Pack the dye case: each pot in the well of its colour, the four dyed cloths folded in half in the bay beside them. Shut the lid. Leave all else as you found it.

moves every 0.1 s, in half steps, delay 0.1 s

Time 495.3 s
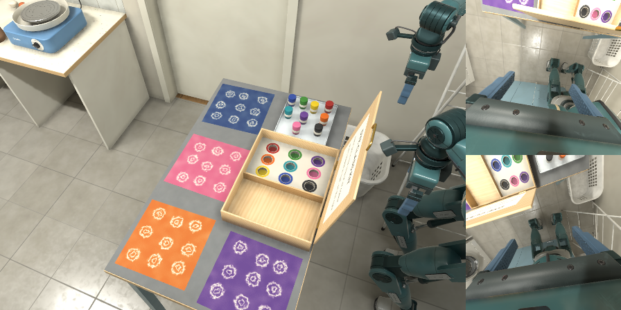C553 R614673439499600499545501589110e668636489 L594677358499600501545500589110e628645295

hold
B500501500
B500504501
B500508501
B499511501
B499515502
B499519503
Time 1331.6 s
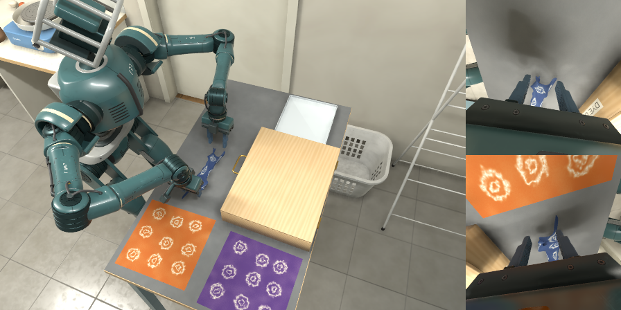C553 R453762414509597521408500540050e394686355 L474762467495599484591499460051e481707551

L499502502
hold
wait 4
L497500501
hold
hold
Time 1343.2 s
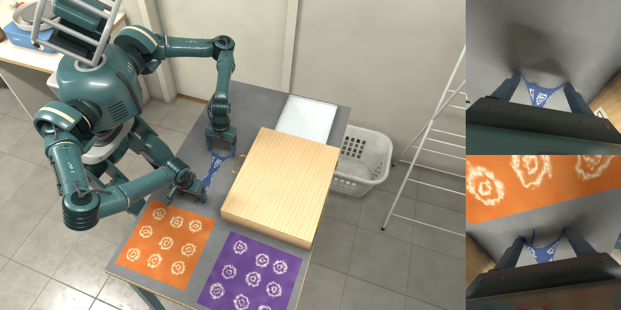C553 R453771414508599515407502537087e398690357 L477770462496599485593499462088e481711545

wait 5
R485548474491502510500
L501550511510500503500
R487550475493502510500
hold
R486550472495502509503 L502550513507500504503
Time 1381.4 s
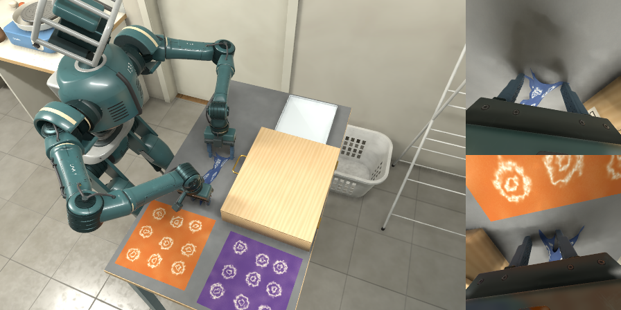C553 R460770410508598517406501535048e400693358 L477770457499598482598498483074e481713542

R479550502
hold
R479552502
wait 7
R479550502
hold
R479552502
hold
hold
hold
hold
hold
R483552501
R486552498
R489552496
R490550497
R491550495
R491546495
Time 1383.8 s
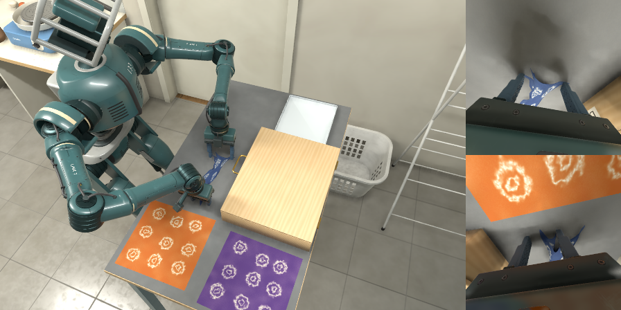C553 R461771410506598518406500534051e400693358 L477770457499598482598498483074e481713542

R491542495
R491532495
R491520495
R493508496
R495494496
R499484497
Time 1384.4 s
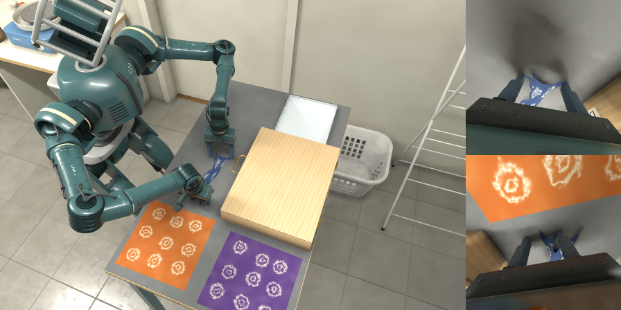C553 R460770410505598517406499534052e400693358 L477770457499598482598498483074e481713542

R504480499
R504490499
hold
R503504499
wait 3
R505506497
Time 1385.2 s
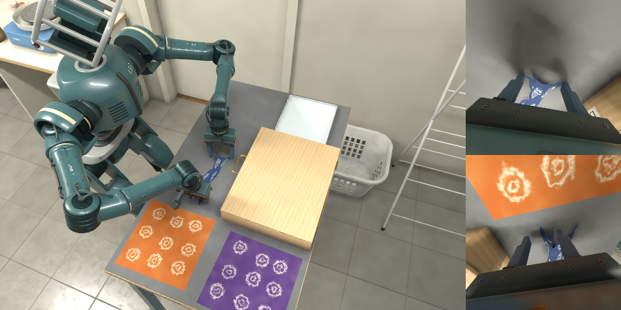C553 R459767409506598517406500534052e399691357 L477770457499598483598498483074e481713542

R507508498
hold
hold
hold
R503504499500502500468
R503504499500506500500
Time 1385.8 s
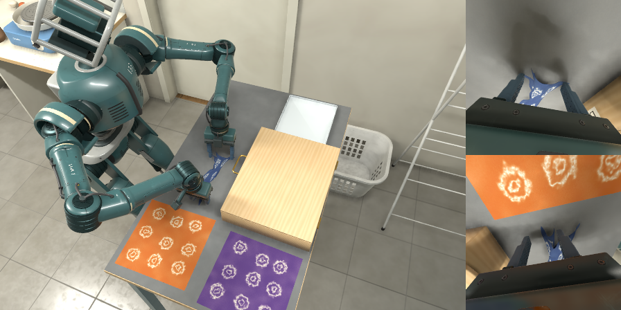C553 R460767409506598517406500535051e399692357 L477770457499598483598498483074e481713542

R502506501502512501500
R501506503502518501500
R501506504503520499500
R501504504501520498500
R499504504500520500500
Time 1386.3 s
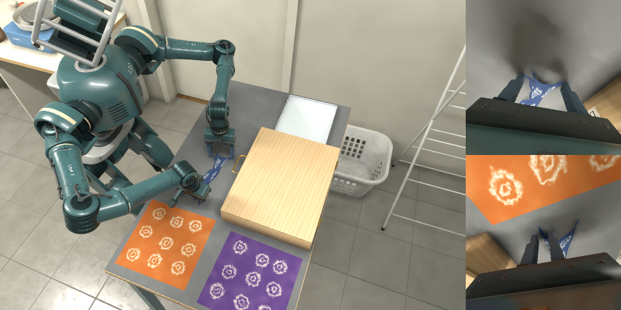C553 R459768410509598517412500547020e398692357 L477770457499598483598498483074e481713542

R501504503503518499500
hold
R502504501
R502504501499500502500
R503504499
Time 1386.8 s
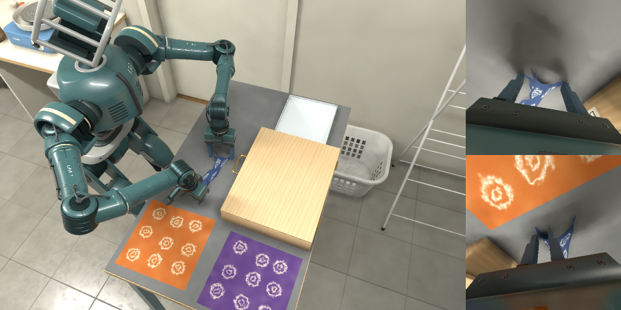C553 R458768411512598517417500556020e397692356 L477770457499598483598498483074e481713542

hold
hold
R503506499
R503510499
R503512499
R504512499
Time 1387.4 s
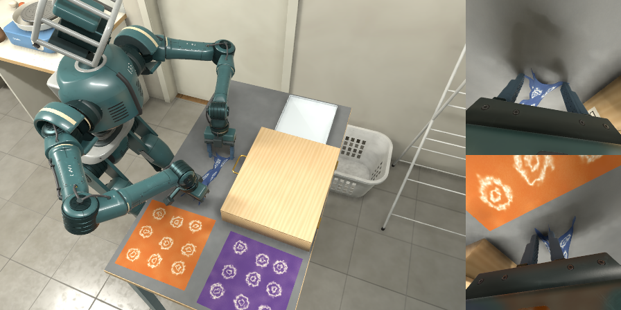C553 R458769411511598517417500556020e397692356 L477770457499598483598498483074e481713542

R504512499
hold
R503506499
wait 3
R503506499
R503512499
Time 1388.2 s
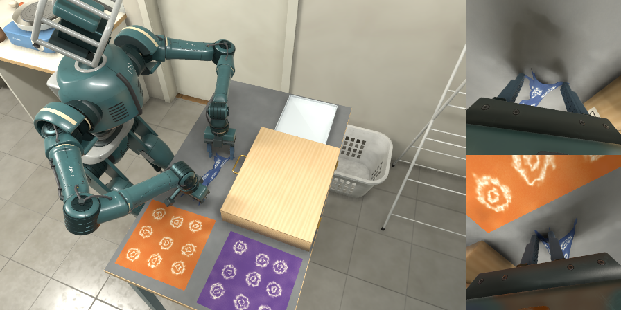C553 R458770411511598517417500556020e398693356 L477770457499598483598498483074e481713542

R503516497
R503522497
R503528497
R503532499
R503536499
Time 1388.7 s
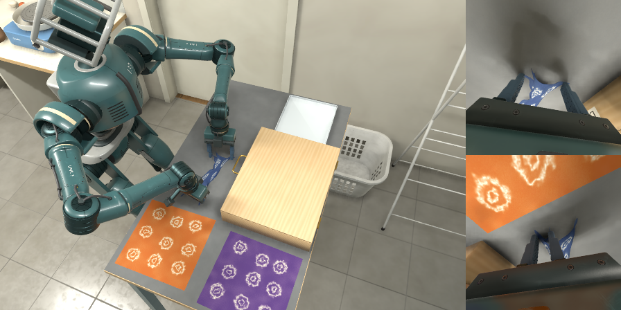C553 R458770411512598517417500556021e398693356 L477770457499598482598498483074e481713542

R503538497
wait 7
R503538499501500503500
R503538499503500503500
hold
hold
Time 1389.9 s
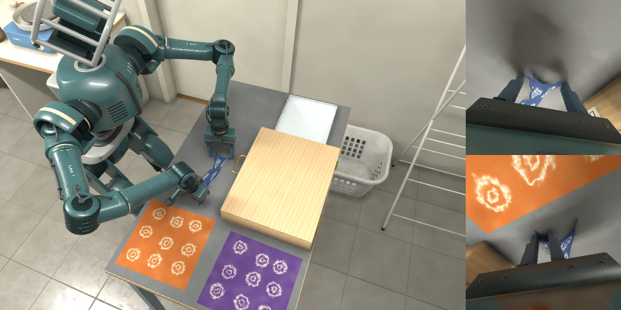C553 R458770411511598517417500556020e398694357 L477770457499598482598498483074e481713542

hold
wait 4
R503540499503500505500
hold
R503538497501500503505
L499546502
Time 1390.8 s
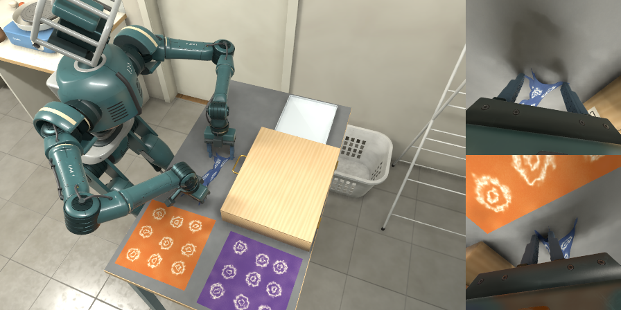C553 R458770411510598517417499556020e398694357 L477770457499598482598498483074e481713542

hold
R503540497
R503540497503500503507
R503538497
R506538495501500503500
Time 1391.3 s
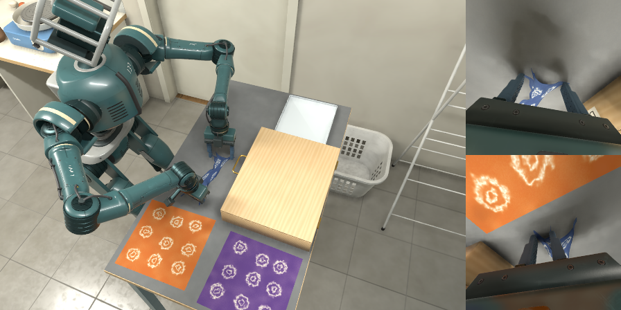C553 R458770412510598517417499556026e398694357 L477770457499598482598498483074e481713542

hold
R506538495501500503508
hold
hold
hold
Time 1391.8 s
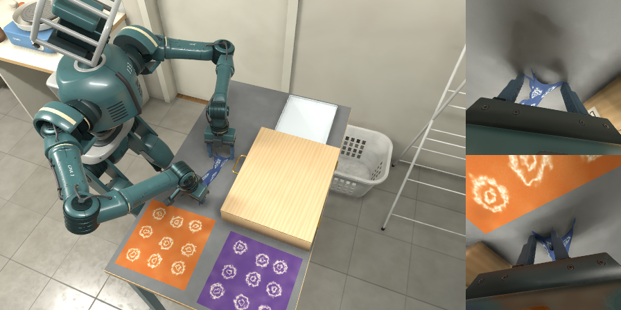C553 R458770412511598517417499556030e398694357 L477770457499598482598498483074e481713542

R509538492503500503508
hold
R509540490501500503500
R509538492
R509538492501500503508
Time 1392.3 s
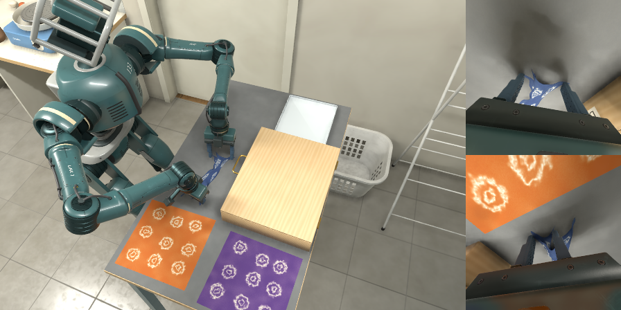C553 R458770412510598517417499556034e398694357 L477770457499598482598498483074e481713542

hold
R509538490
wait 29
R507540490
hold
R509538490
hold
hold
hold
hold
hold
hold
hold
hold
hold
hold
hold
hold
hold
hold
hold
R507540490501500504507
hold
R509538490
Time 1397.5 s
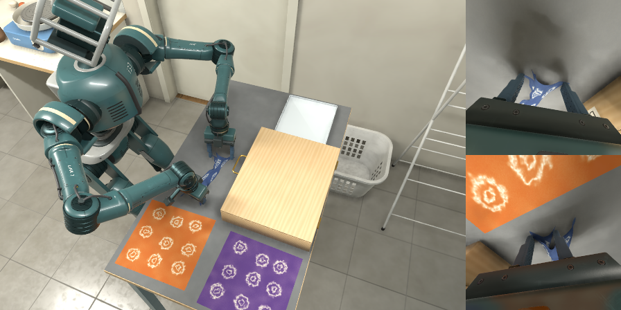C553 R458770412511598517417499556039e398694357 L477770457499598482598498483074e481713542

L499548502
hold
R507538490
R507538490501500503505
hold
R507540490
hold
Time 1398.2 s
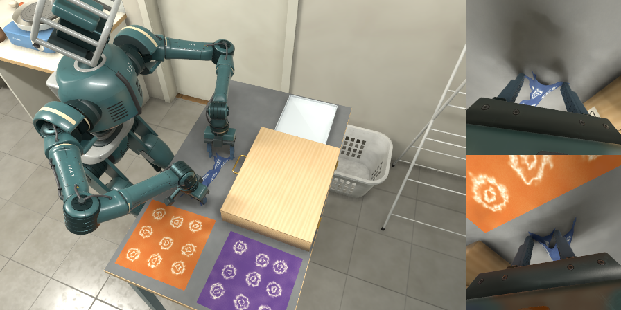C553 R458770412511598517417500555043e398694357 L477770457499598482598498483074e481713542

hold
R507538490
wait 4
R505540491
R499540489
R495540490
R490542491
R488542490
R488544490500498506500
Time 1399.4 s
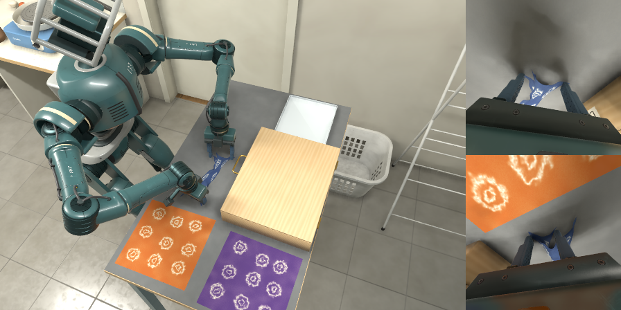C553 R458770412512598518417500555043e397694356 L477770457499598482598498483074e481713542

R486544490
R485544489500496508500 L499548502
R483546488500492508500
R481546488498492508500
R481546488497492510505
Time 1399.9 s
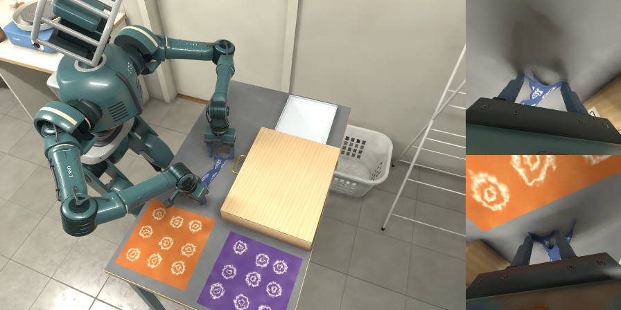C553 R457770412512597520414501551045e396694356 L477770457499598482598498483074e481713542

R479546487497492510500
R477546487495492509507
R477548487495494511500
R476548488495494511507
R474546488495494509500
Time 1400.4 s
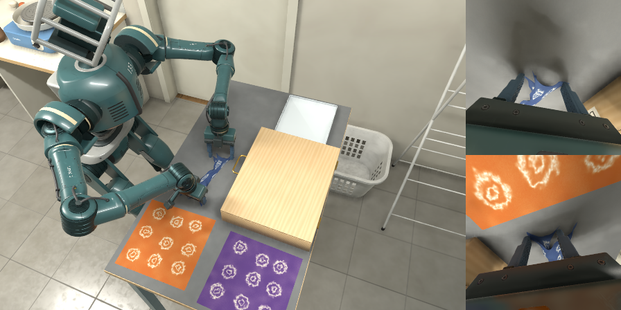C553 R456770412510598519411500546053e396694355 L477770457499598482598498483074e481713542

R475546486497494510506
R475546486495494511500
R477548487495496509506 L499546502
R477546487495496509500
R477546487497498510506
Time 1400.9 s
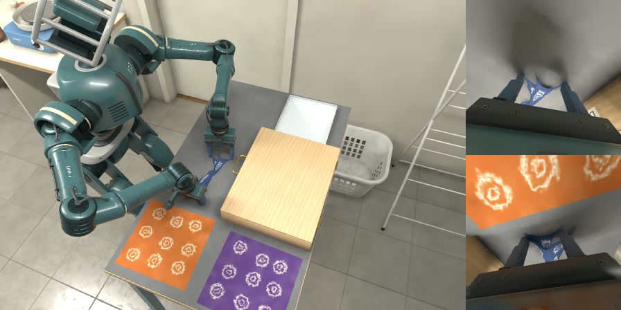C553 R455770411509598519409501541062e395694355 L477770457499598482598498483074e481713542

R478546489495498509500
hold
hold
hold
hold
hold
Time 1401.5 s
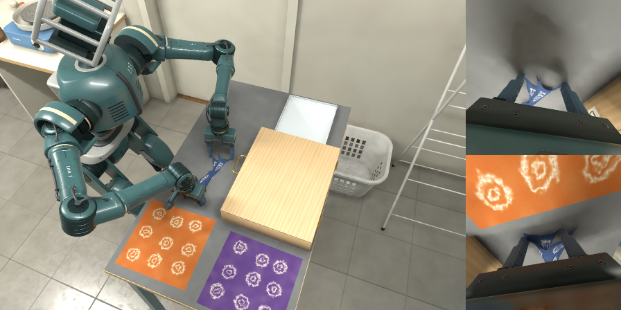C553 R454770411508598518408501540065e395694355 L477770457499598482598498483074e481713542

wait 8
R481548488497500510500
R481548488495500511500
hold
R483548488495500511500
R483548488496500511504
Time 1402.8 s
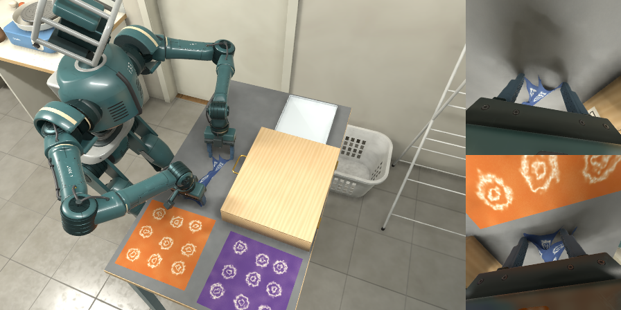C553 R454770411508598516408501540065e396694356 L477770457499598482598498483074e481713542

hold
R485548489497502510507
R485548487
R487548488499502510509
hold
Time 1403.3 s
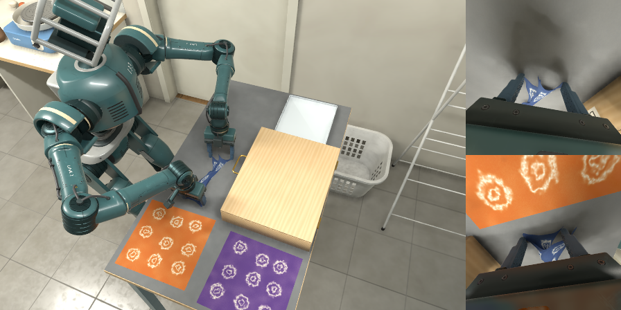C553 R454771411507599515408500539072e397694356 L477770457499598482598498483074e481713542

R494546486497502510507
hold
R497546484499504510510
hold
R498544485500502508508
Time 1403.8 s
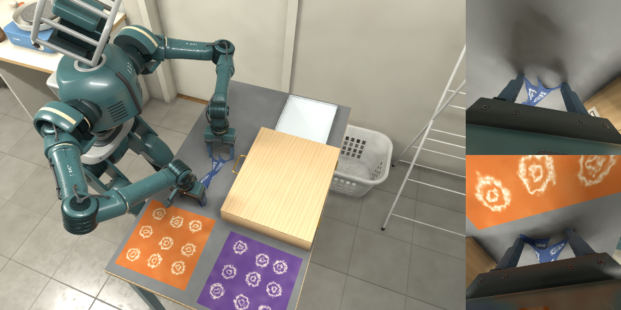C553 R453771411506599514408500539084e397693356 L477770457499598482598498483074e481713542

R500544485499502510500
R500544485500504513505
R500544485 L499548502
R500544487501502511500
hold
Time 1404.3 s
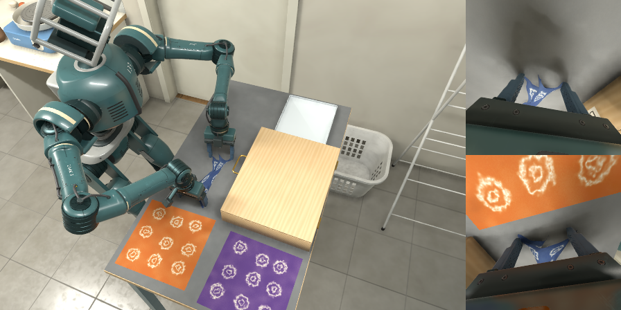C553 R453771411507599512408501539090e397693356 L477770457499598482598498483074e481713542

R500544487501502511504
hold
hold
R500544487503502509500
hold
hold
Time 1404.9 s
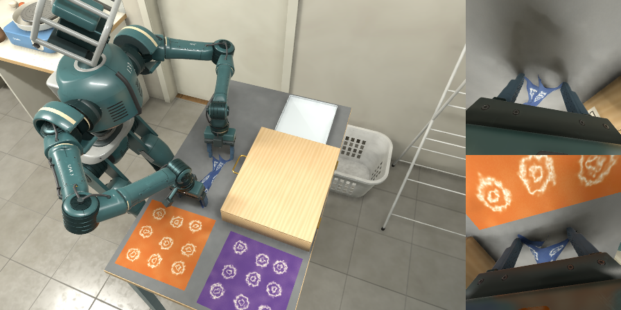C553 R453771411507599512408501539090e397693356 L477770457499598482598498483074e481713542

hold
R497544489
R497544491
R495544494
R492544498
R492544500
R491542501
R491540501
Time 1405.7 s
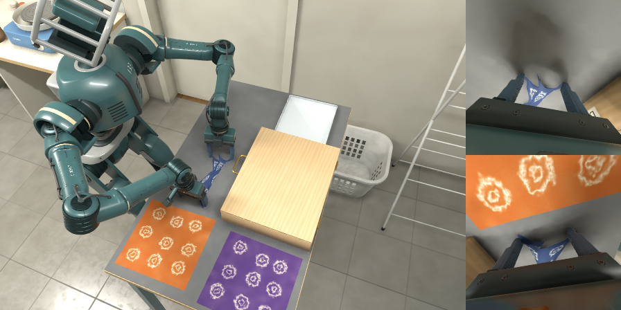C553 R453771411507599512408501539090e398693356 L477770457499598482598498483074e481713542

R491534501
R491524501
R494514500
R496500499
R496490499 L499546502
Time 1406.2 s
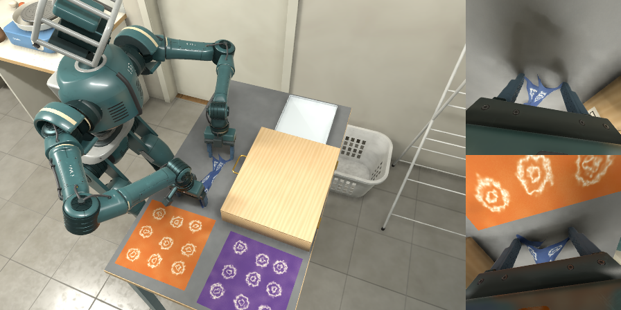C553 R452771411505599512408500540094e398693356 L477770457499598482598498483074e481713542

R502482501
R504480499501500503482
R510488495
R517500493501500503467
R521506494
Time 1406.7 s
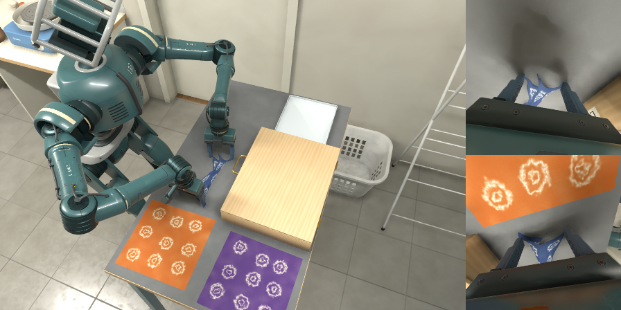C553 R452766411503599513408498540077e397691356 L477770457499598483598498483074e481713542

R519506493
R513504493
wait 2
R504504499
hold
R504504499500500500485
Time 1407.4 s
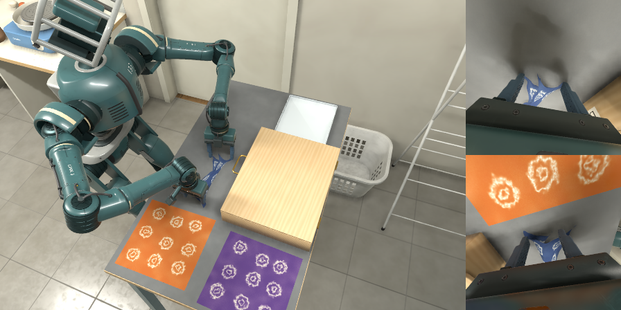C553 R455766410502599513408497540058e398692357 L477770457499598483598498483074e481713542

R504504499500504500500
R506506500500508500500
R511506499501514498500
R513508500501518496500
R515508500501520496500
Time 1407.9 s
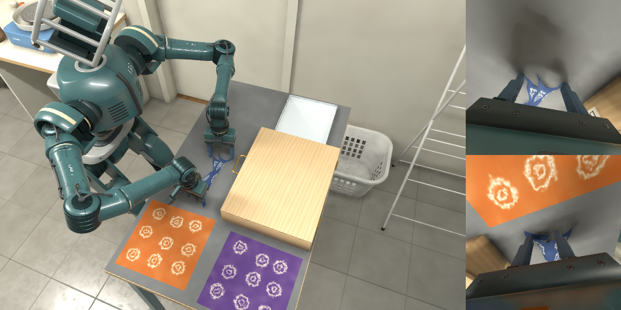C553 R456766410505599513412498547043e399692357 L477770457499598483598498483074e481713542

R515508500503522497500
R516506501501522496500
R515506500501520496500e505496504
R512506502501512498500
hold
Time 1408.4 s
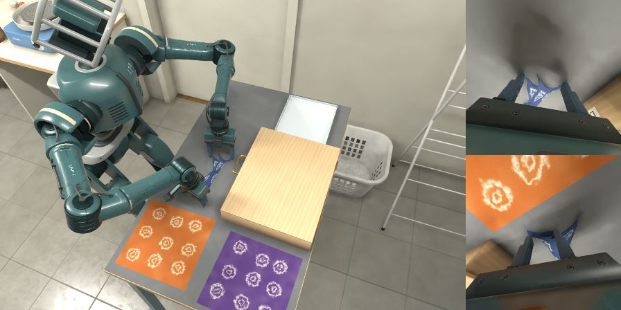C553 R459767411511599513422501563043e399692357 L477770457499598483598498483074e481713542

hold
R504504499 L499544502
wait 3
R503508497
R503510497
R503512499
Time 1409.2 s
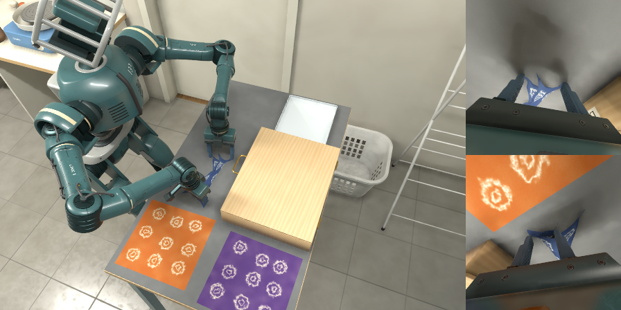C553 R460768411511599513422501563043e399692357 L477770457499598483598498483074e481713542

R504512499
R504512499
R503508499
R503506499
hold
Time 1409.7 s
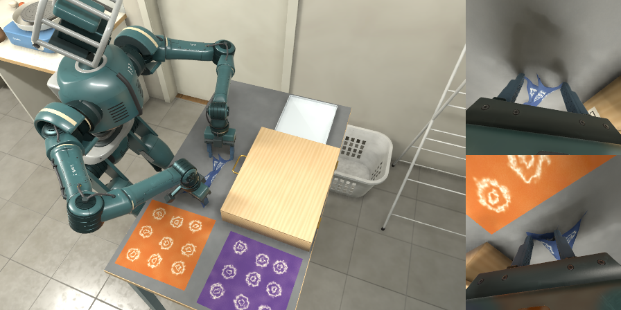C553 R460770411511599513422501563043e400693358 L477770457499598483598498483074e481713542

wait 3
R503506499
R503512499
R503516499
R503522499
R503528499
